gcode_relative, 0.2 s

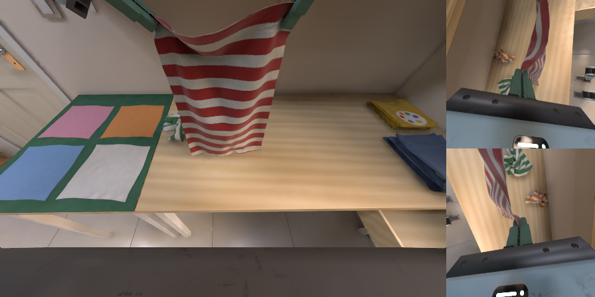R 528 -116 1245, 45 21 -87, 88 2 47, 2. L 532 132 1241, 36 -61 -70, -89 0 -46, 2. Base. Head 0 52. Camera 189 1 1305, 62 0 -78, 0 -100 0

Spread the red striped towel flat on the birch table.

T1 G91 G1 X0.0 Y0.0 Z0.0 A0.0 B0.0 C0.0 S2.5
T2 G91 G1 X0.0 Y0.0 Z0.0 A0.0 B0.0 C0.0 S2.7
M100 (base) -5.3 -17.1 0.1
